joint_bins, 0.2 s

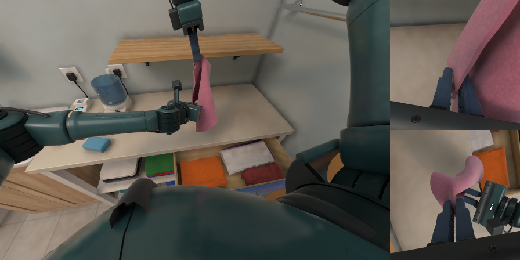R joints 129 24 -112 78 -64 102 148, 495 -175 1254, 2 -22 -98, -98 20 -6, 5. L joints 84 7 -101 99 -164 52 84, 509 -167 1065, 69 -58 -43, -64 -77 -1, 10. Torso joints 472. Base. Head -20 49. Camera 103 -27 1397, 62 -23 -75, -34 -94 0

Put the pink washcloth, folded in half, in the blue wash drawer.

128 128 128 128 128 128 128 10 128 128 128 128 128 128 128 15 128 128 128 128 128 128
